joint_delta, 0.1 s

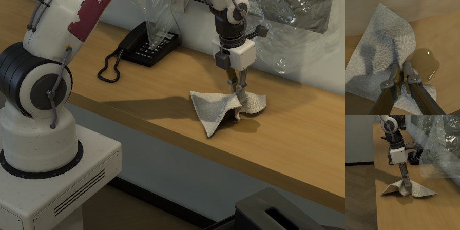R joints 18 38 106 3 21 -6, 561 -175 819, 24 -6 -97, -26 -97 0, 4. Camera -637 -726 1587, 71 45 -54, 55 -84 3

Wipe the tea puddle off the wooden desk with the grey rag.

R515535505508464478496
